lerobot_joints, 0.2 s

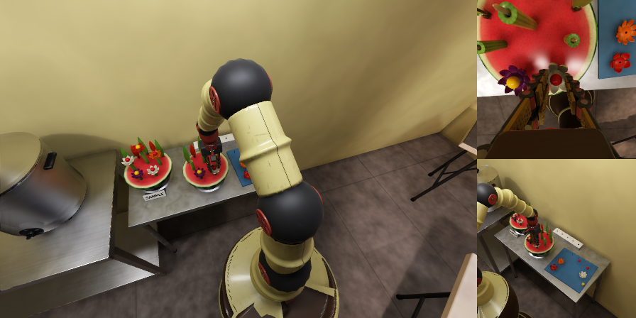R joints 10 15 32 98 0 35 11, 550 -91 178, 1 0 -100, -36 -93 0, 28. Torso joints 299. Camera 37 146 982, 47 -36 -80, -60 -80 0
{"j1.pos": 10.1, "j2.pos": 14.5, "j3.pos": 32.1, "j4.pos": 98.0, "j5.pos": 0.3, "j6.pos": 34.8, "j7.pos": 10.6, "grip.pos": 21, "t1.pos": 299.4}

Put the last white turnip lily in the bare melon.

{"j1.pos": 10.3, "j2.pos": 13.8, "j3.pos": 31.6, "j4.pos": 98.2, "j5.pos": 0.4, "j6.pos": 35.8, "j7.pos": 10.5, "grip.pos": 21, "t1.pos": 299.4}
